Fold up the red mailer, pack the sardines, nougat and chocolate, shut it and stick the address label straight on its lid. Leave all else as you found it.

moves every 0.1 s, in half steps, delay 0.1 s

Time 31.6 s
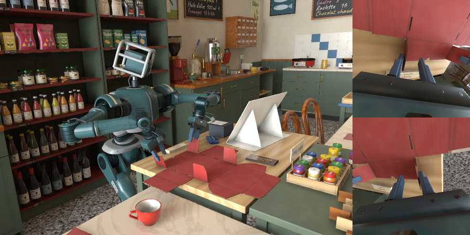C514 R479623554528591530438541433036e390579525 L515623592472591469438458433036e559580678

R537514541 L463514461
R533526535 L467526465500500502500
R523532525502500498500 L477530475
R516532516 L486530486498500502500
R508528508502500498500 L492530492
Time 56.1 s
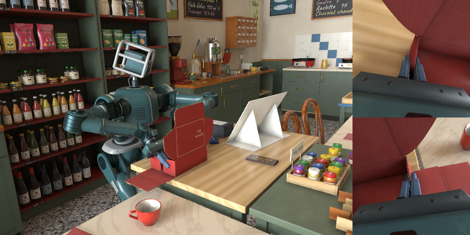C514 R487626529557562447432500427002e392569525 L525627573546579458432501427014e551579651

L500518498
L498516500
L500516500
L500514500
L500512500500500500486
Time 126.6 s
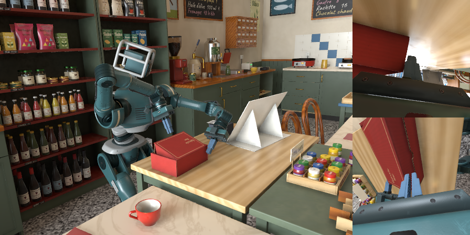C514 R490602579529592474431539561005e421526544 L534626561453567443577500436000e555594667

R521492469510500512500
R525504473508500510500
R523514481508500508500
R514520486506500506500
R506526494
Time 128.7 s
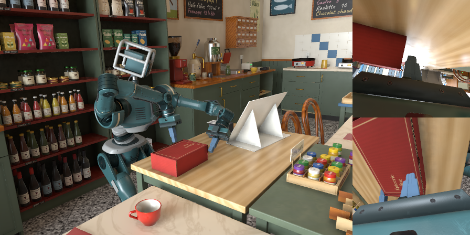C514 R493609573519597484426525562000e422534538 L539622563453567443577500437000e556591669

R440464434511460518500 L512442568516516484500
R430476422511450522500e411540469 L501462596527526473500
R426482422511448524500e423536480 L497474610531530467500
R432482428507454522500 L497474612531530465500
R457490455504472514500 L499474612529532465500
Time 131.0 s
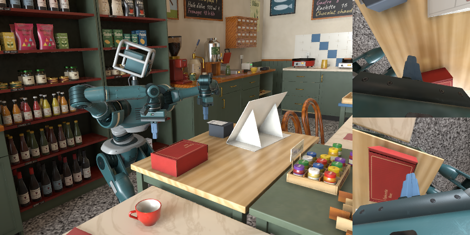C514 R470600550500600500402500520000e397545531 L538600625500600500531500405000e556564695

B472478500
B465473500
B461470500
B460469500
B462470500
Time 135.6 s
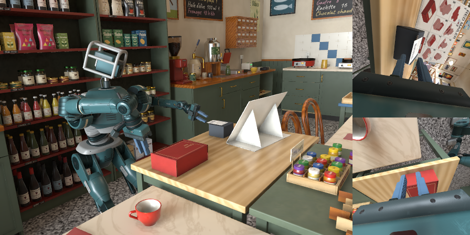C514 R464602511521595523425500567024e386555532 L548617684569534436525406477029e451595764

L521504481
L521502483
L519500483
L519500483500500500489
L510496490
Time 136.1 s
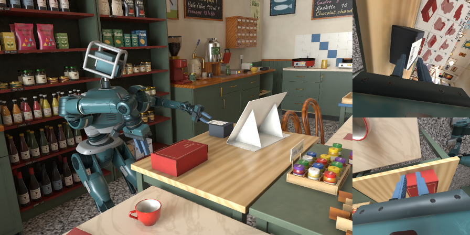C514 R464602511521595523425500567024e386555532 L554617678569534437525406477028e459596762

L500494498500500500480
L496492502
L498492502
L500494502
hold
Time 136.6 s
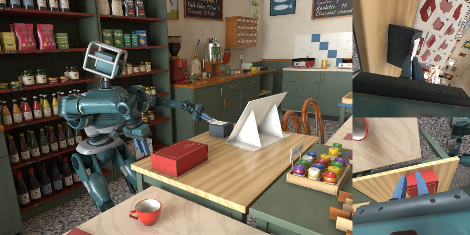C514 R464602511521595523425500567024e386555532 L554616678569534437525406477006e459596762

hold
L500500500500500500495
hold
hold
hold
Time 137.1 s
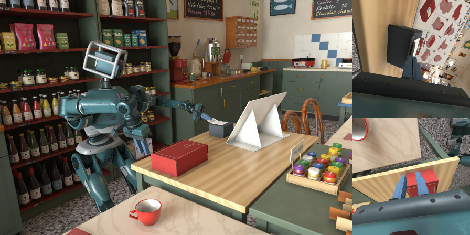C514 R464602511521595523425500566024e386555532 L554615679569534437525406477000e459596762

L498492502
L494482506e490502502
L488478512
L484474514
L479470517
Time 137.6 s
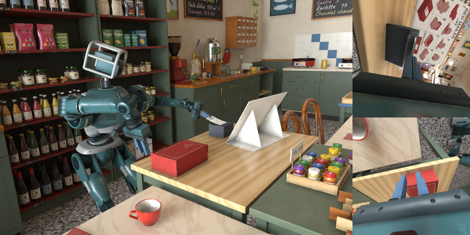C514 R464602511521595523425500566024e385555532 L551611681569534437525406477000e455596763

L477466521
L473462525
L471458527502500502500e464502505
L469448529506500506500e472500503
L467442525508500508500
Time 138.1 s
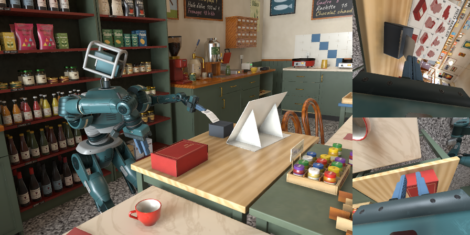C514 R464602511521595523425500567024e385555532 L544599688569537437527407475000e446595765

L470452499510502512500
L475466465510504514500
L480482427510506516500
R500500500 L485492403510508516500e596462487
L483496393508508514500e609468473
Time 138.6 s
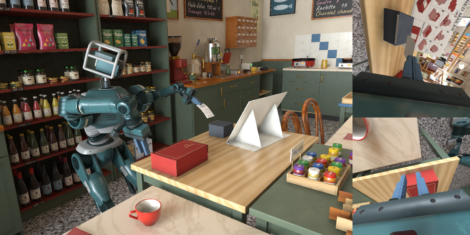C514 R464602511521595523425500567024e385555532 L537591675560552438538414465000e459586764

L481496393506508512500
L479496395504508510500
L477498393502506508500
L475496393500506506500
L473498395502506506500
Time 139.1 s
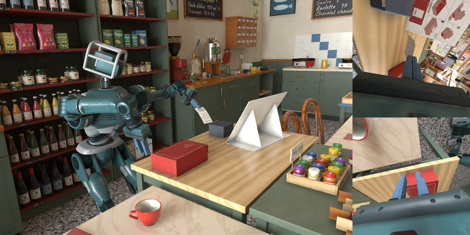C514 R464602511521595523425500567024e385555532 L532590645550559437544419460000e488577751

L471498397
L469498399500502502500
L467500401500502504500e569476400
L465500399e561472390
L463500399502498500500e554472382
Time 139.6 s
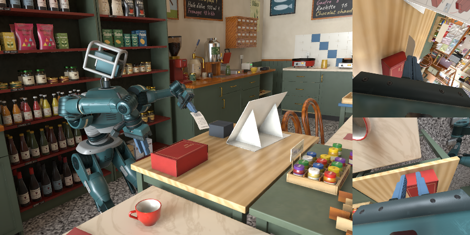C514 R464602511521595523425500567024e385555532 L523590617547562437545422458000e510570724

L461502401
L457502403502496500500
L457504405502496500500
L455504405504496500500
L455504405504494500500e494476374
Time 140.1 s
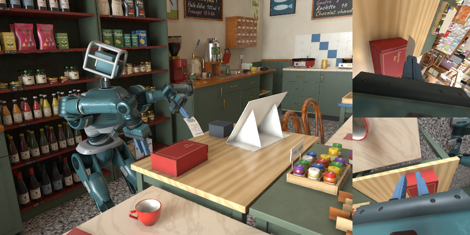C514 R464602511521595523425500567024e385555532 L512590590550563441547423457000e517565689

L453504407504494498500
L453504409504494496500
L455506417502494498500
L458504427502494498500
L464504433504494496500
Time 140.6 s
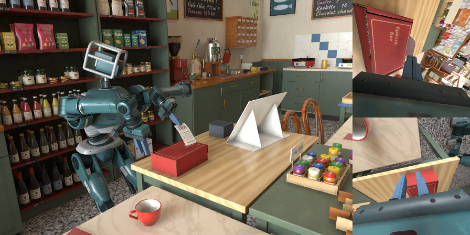C514 R464602511521595523425500567024e385555532 L500592566555565447549424457000e510561658

L466504437502496496500
L479504461
hold
hold
hold
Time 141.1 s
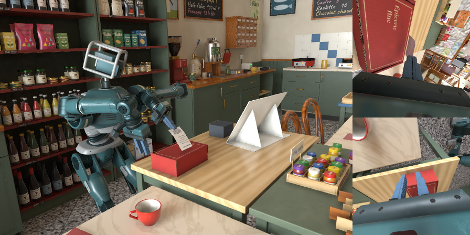C514 R464602511521595523425500566024e385555532 L496592557557564449548423457000e505561649

R527504527 L500512498
R556508554 L502524498
R570510564 L500530502500498498500
R566510562e551494522 L496528506
R564512560 L490526508498500498500
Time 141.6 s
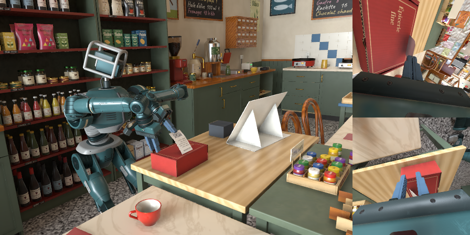C514 R477604524520595523425500566024e395555536 L495598557558564449547423458000e505564648

R564512562 L492524510496500498500
R562514562 L490524512498500498500
R558514560 L490524510498500498500
R556518560 L490526510496500496500
R552520558 L490526510496500496500
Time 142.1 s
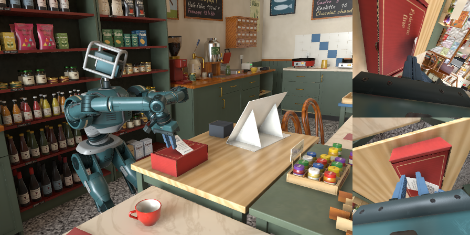C514 R494608541520595523425500567024e409556544 L492605560560560447545420460000e506567648

R548520556 L492526508498500496500
R541522547 L492526506498500496500
R529524533 L494528506496500496500
R519524521 L496526504496500496500
R510526510 L496516502
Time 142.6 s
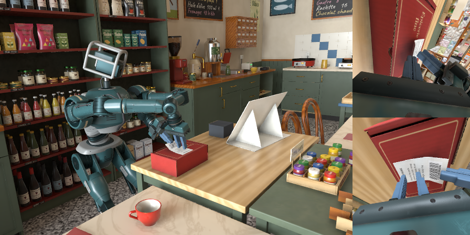C514 R503614552521595523425500567024e417560550 L490612562562556445542417462000e506571648

R504526506
R500516502
hold
hold
L500500500500500500514
hold
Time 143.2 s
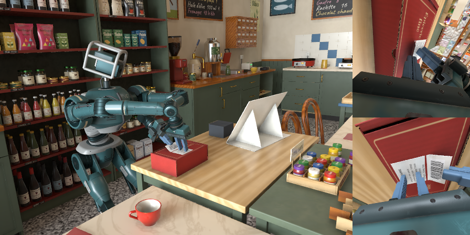C514 R504616553522595523426501567023e417561550 L490613562562556445541417463000e506571647

hold
hold
L494496506504500506503
L484490514510500512500
L483486525516502516507
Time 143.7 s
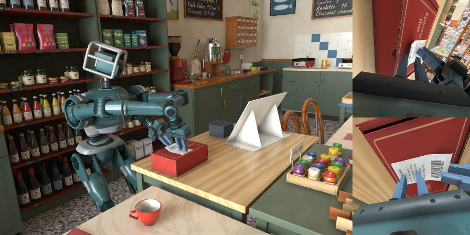C514 R504616553522595523425501567024e417561550 L489613563561559446544419461017e506571648

L491486534521504519500
L507484548527506521512
L522480563531510523500
L536478575533514523517
L546476579535516523500
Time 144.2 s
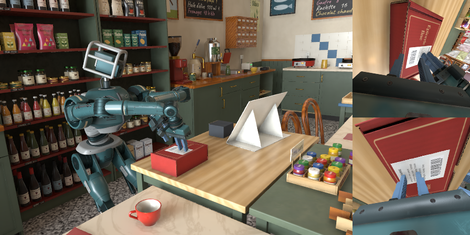C514 R504616553522595523426501567023e417561550 L490608576544580460555441441041e512566661

R498504504 L556476578535516525518
R494490506 L566476574535516525500
R486482516 L572478570533516525518
R473482523e472466485 L574476566529516525500
R465492529e465470479 L578476562527514525518
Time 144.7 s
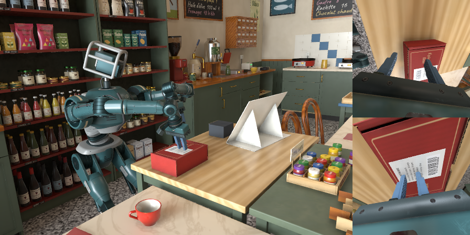C514 R501614555521595523425500567024e414557548 L507601597517597483554476419076e516564678

R465500531e465480479 L578478562529514525500e501486520
R471506527 L561484548523512521500e498482512
R479512519 L527492523
R488518510
R494520504
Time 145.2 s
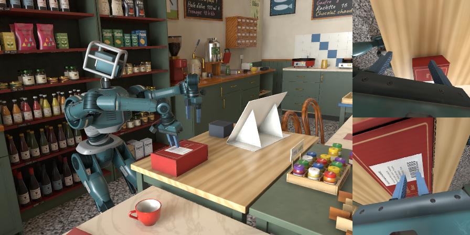C514 R494615562521595523425500567024e407554544 L521596609499600500548500412090e516562681

R498518502
hold
hold
hold
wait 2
L502502498
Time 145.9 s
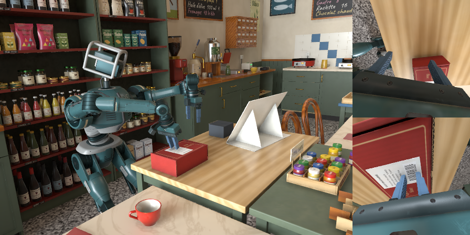C514 R493617562522595523425501567024e407554543 L521596609500600500548500412090e516562681

hold
hold
hold
R492478496500498502512
R480446487500498502521
R465436477498496502500 L500500500
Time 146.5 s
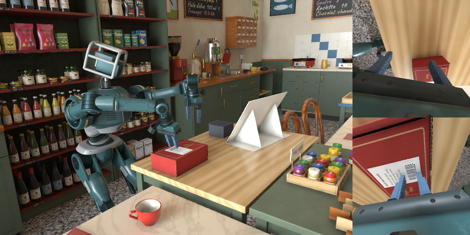C514 R491611561521595523425501566037e405552543 L521597609500600500548500412090e516562681

R445452468496494504515
R427470458494490506500
R413484451492486508508e431480476
R408488449490486508500
R406488449490486508507
